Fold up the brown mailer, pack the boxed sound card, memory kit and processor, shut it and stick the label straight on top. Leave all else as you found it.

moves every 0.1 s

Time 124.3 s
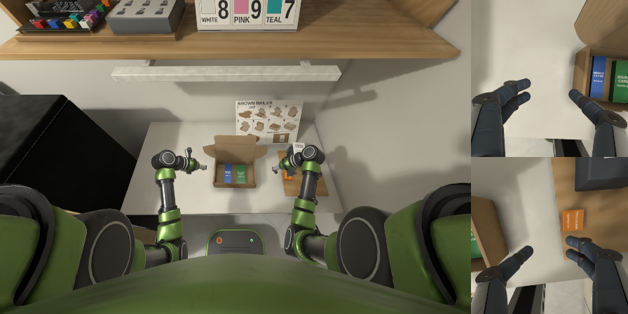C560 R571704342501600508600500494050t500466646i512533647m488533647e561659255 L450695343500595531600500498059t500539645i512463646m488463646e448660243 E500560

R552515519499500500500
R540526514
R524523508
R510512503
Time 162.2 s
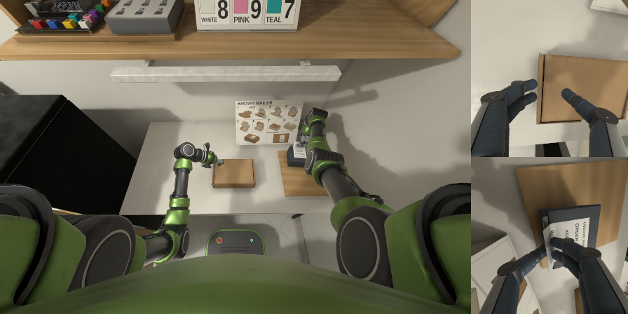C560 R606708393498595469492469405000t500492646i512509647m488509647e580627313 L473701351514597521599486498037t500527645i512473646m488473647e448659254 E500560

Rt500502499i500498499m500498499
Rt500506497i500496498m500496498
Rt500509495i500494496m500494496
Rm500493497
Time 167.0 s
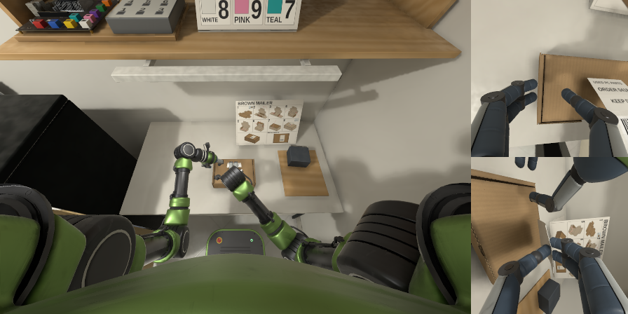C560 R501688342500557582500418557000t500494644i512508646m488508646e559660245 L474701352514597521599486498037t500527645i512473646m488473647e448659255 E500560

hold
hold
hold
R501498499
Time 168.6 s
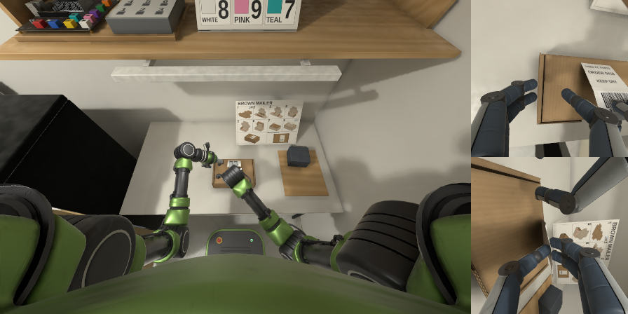C560 R501697347500557582497418557000t500494645i512508646m488507646e557660247 L474701352514597521599486498037t500527645i512473646m488473647e448659255 E500560

R501517485 L516500505496500503500
R501518484 L531502510493500505500
R501519486 L542502514491499506500
R500520488 L546503516490499507500
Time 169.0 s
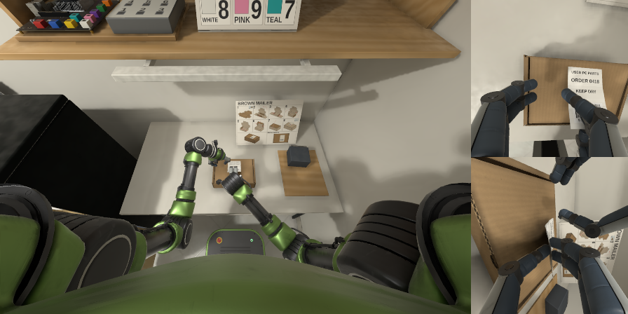C560 R501703343500557582497418557000t500494645i512508646m488507646e560660244 L482702355509599514600491499037t500527645i512473646m488473647e450658262 E500560

R501521490 L546503516490499507500
R501521492 L544505515491499507500
R500514494 L536514511494499505500
L526523507
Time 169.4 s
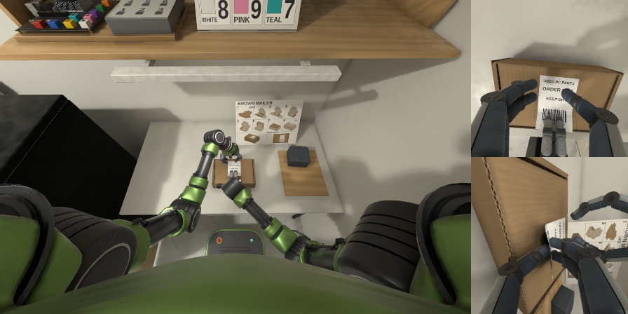C560 R501710340500557582498418557000t500494645i512508646m488507646e561660242 L498706360500600502600500501037t500527645i512473646m488473647e456655275 E500560

R500501498 L514526503
L506522501
L501514499
hold
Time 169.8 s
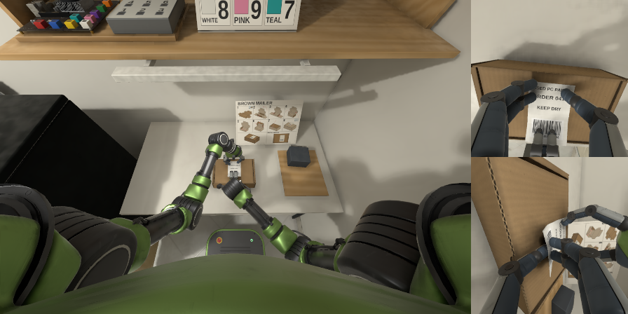C560 R501710340500557582497418557000t500493645i512508646m488507646e561660243 L501711362500600502600500501036t500526645i512473646m488473646e458654278 E500560

hold
Rt500506498i500493497 Lt500502501
Li500501501m500502501
hold
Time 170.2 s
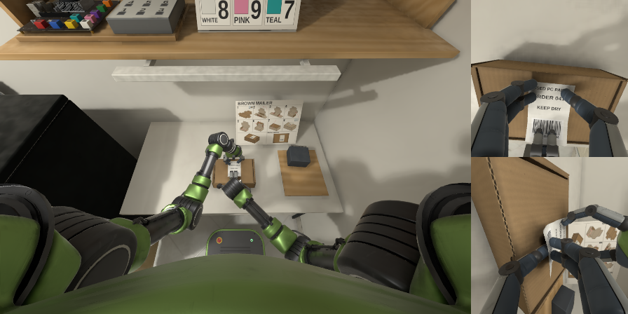C560 R501710340500557582498418557000t500494645i512507646m488507646e561660243 L501711362500600502600500501036t500527645i512473646m488473646e458654279 E500560

hold
Rt500500499i500503500m500503500 Lt500502501
Rt500500499
Rt500501500 Lt500503501
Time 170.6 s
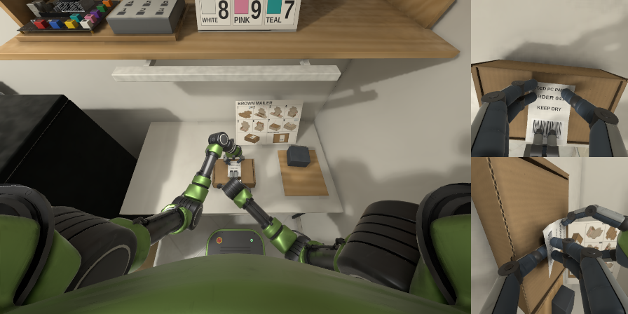C560 R501710340500557582497418557000t500493645i512510646m488509646e561660243 L501711362500600502600500501036t500527645i512473646m488473647e458654279 E500560

Rt500500501i500503500m500503500
Li500501501
Ri500503500m500503500
Ri500503500m500503500 Lm500502500
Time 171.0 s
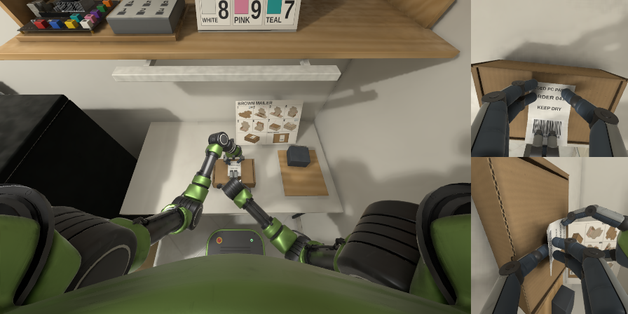C560 R501710340500557582497418557002t500493646i512513646m488512646e561660243 L501711362500600503600500501036t500527645i512474647m488473647e458654279 E500560

L500509499
Rt500500499i500503499m500503499
Ri500503499m500503499
Ri500503500m500503500 Lt500503502
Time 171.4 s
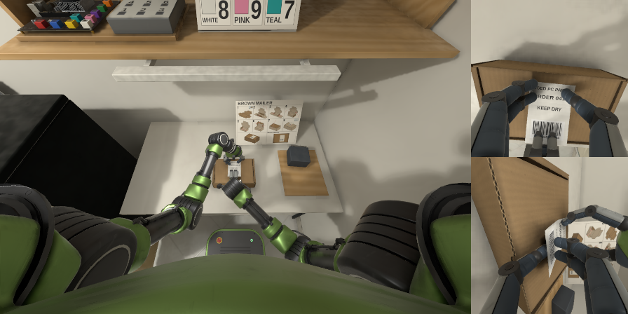C560 R501710340500557582497418557005t500493645i512516645m488515645e561660244 L501711362500600503600500501036t500527645i512474647m488473647e458654279 E500560

Ri500504500m500504500
Ri500505500m500505500
Rm500505500 Lt500504501
Ri500505501m500505501 Lt500505501m500499500
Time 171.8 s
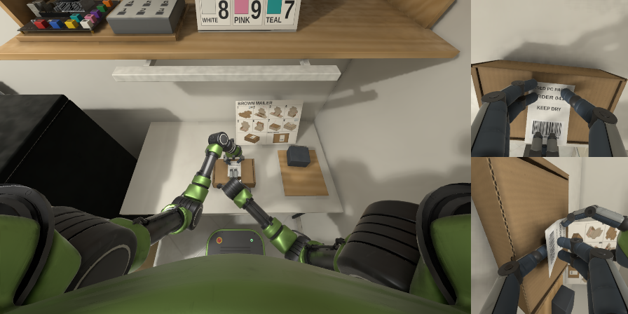C560 R501710340500557582497418557010t500493645i512520645m488520645e561660244 L501711362500600503600500501035t500526646i512473647m488475647e458654279 E500560

Ri500505501m500506501
R500500501i500505501m500505501 Lt500505501
Ri500505500m500505500 Lm500498500
Ri500504500m500504500 Lt500505501
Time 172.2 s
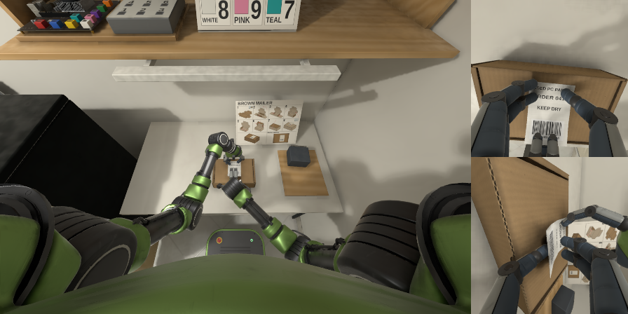C560 R501710340500557582497418557016t500493645i512526646m488526646e561660244 L501711362500600503600500501036t500527645i512473647m488474646e458654279 E500560

Ri500503500 Lt500506501
Ri500502500
hold
hold
R500501499 Lm500499501
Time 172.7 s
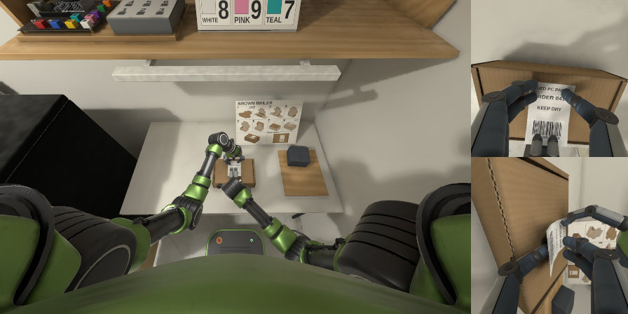C560 R501710340500557582497418557018t500493645i512529646m488528646e561660244 L501711362500600503600500501036t500527645i512474646m488474646e458654279 E500560

R500501498
R500501497
R500500496 Lt500506502
R500499495
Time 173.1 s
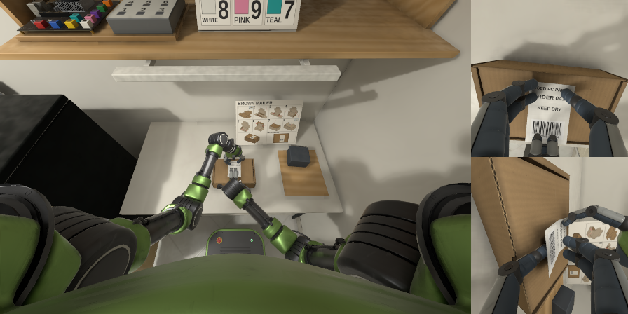C560 R501711340500557582497418557019t500493645i512529646m488528646e561660243 L501711362500600503600500501036t500527645i512474646m488474646e458654278 E500560

R500499494t500501500
R501500494
R501500493
R501500493 Lm500499501
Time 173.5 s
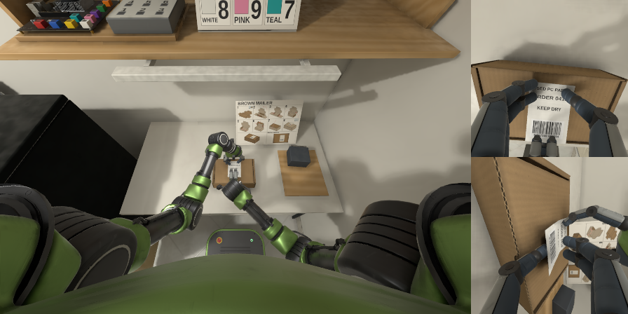C560 R501711339499557582497418557019t500492646i512529646m488528646e562660243 L501711362500600502600500501036t500527646i512474647m488474647e458654278 E500560

R501499493 Li500500501
R501499493
R501499492
R501500492
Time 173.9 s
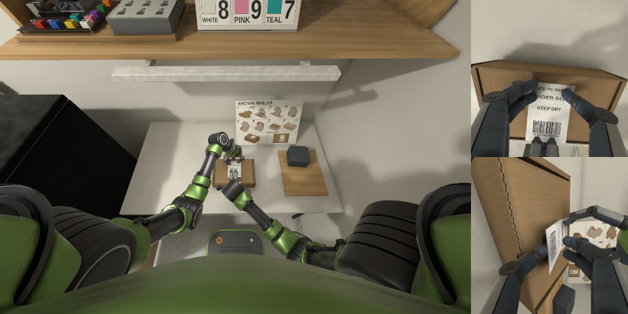C560 R501710338499557582498418557019t500492647i512529646m488528646e563660242 L501711362500600502600500501036t500527646i512474647m488474647e458654278 E500560

R501500490 Lt500506501m500498500
R501499488
R501499483
R501498478 Li500499501
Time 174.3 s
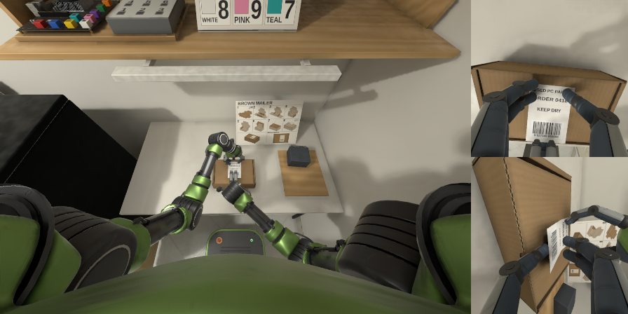C560 R501711335499557582498418557019t500492647i512529646m488528646e564660241 L501711362500600502600500501038t500529645i512475647m488473646e458654278 E500560

R501498478
R500498483
R500499489 Lt500496499i500502499m500502500
Lt500490497i500506498m500506499
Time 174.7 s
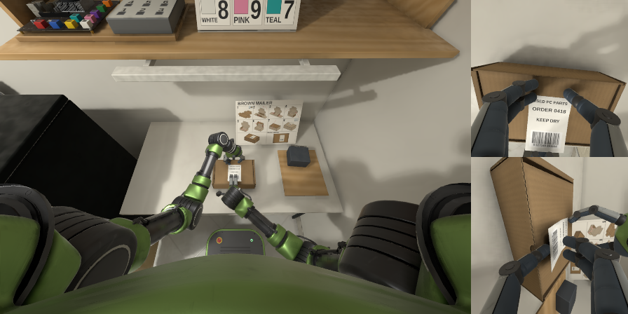C560 R501710330499557582498418557018t500494646i512529646m488528646e566659240 L501711362500600503600500501039t500531646i512474646m488474646e458654279 E500560

Lt500484495i500510497m500510498
Lt500484496i500511498m500510498
Lm500508499
Lt500510504i500492503m500493503
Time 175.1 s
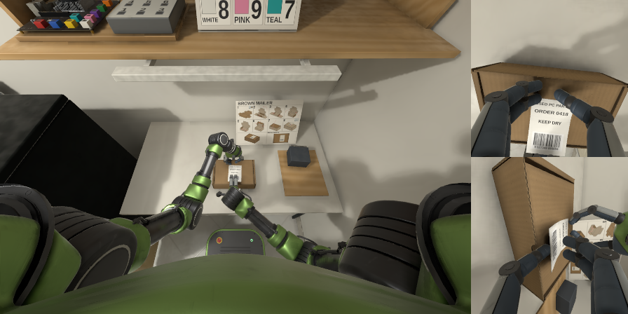C560 R501710330500557582497418557018t500494645i512529646m488528646e567659239 L501712362499600502600501501016t500515641i512482643m488482644e458654278 E500560

Li500489504m500490504
R500500499 Lt500513504i500488504m500488504
R500500498 Lt500512503i500488503m500488503
R500500497 Lt500512503i500488503m500488503
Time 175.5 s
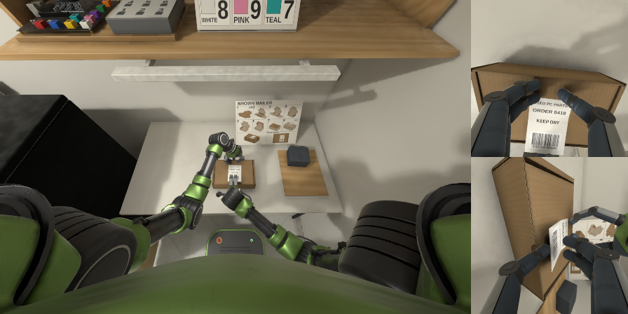C560 R500710330499557582498418557018t500494646i512529646m488528646e566659239 L501711362500600503600500501027t500522644i512478645m488478645e458654279 E500560

R500500496 Lt500512503i500488503m500488503
Li500489503m500488503
R501500496 Lt500511502i500489503
R501499497 Lm500489503
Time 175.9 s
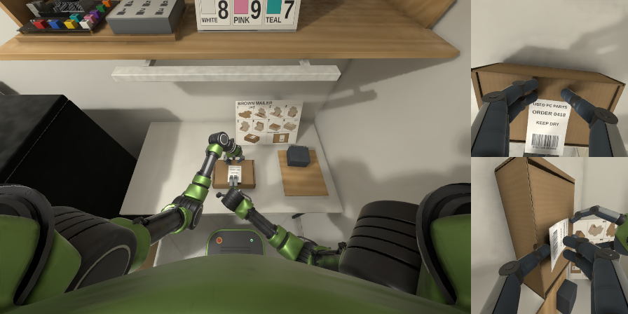C560 R501710329499557582497418557018t500494645i512529646m488528646e567659239 L501711363500600503600500501036t500527645i512474646m488474646e458654279 E500560

R500500497
R499500497 Li500490502m500490502
R499500498
R499500498 Lt500505501i500490502
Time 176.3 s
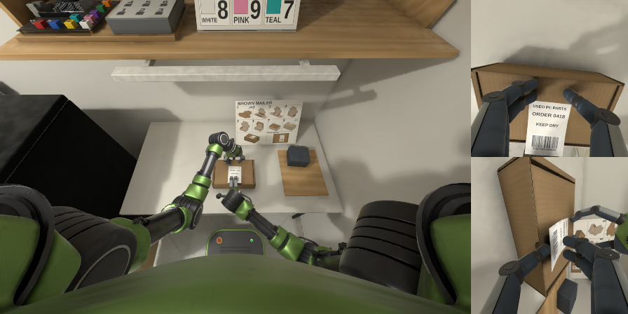C560 R501710328499557582498418557018t500494645i512529646m488528646e568659239 L501711363500600503600500501040t500530646i512473647m488473647e458654279 E500560

R500500497 Lt500504501
R500500497
Lt500503501
R499500499
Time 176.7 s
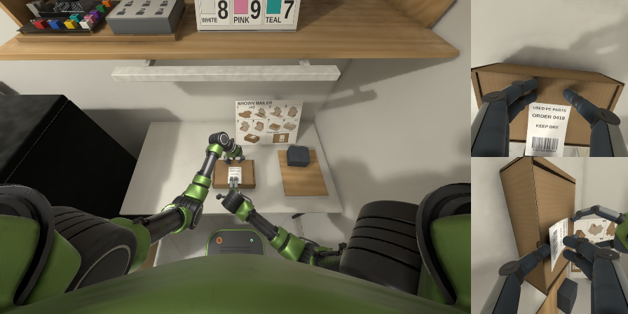C560 R501710327499557582498418557018t500494645i512529646m488528646e568659238 L501711363500600503600500501040t500530646i512473647m488473647e458654279 E500560

Lt500502501
hold
Lt500501501i500491502
hold
Lt500501501
Lt500500501
R499500500 Lm500492501
Lm500493501
Li500492501
R499500500 Lt500499500i500493501m500495501
Lm500496501
hold
R499500500 Lt500498499m500497501
R499500499 Li500495501m500498501
